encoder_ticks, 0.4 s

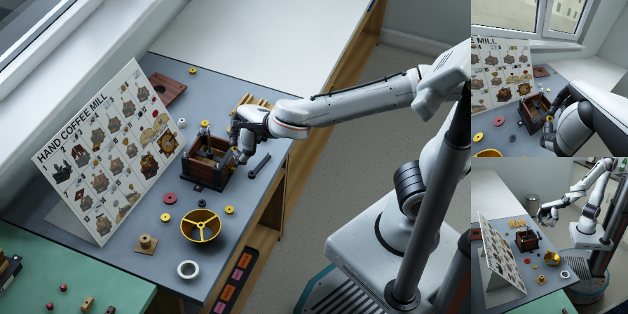R joints -51 -18 128 -61 61 94, 439 283 162, 18 30 -94, 87 -50 1, 4, tips 24 48 154, 26 82 157, 9 64 92, -14 60 81, -31 59 74. Torso joints 346. Base. Camera -440 980 1389, 52 -42 -74, -63 -78 -1
1469,1847,3505,1355,2747,3113,4,24,48,154,26,82,157,9,64,92,-14,60,81,-31,59,74,346,0,0,2048

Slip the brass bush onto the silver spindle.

1578,1900,3378,1466,2678,2895,0,25,54,152,27,76,154,9,64,90,-15,61,79,-31,59,73,346,0,0,2048
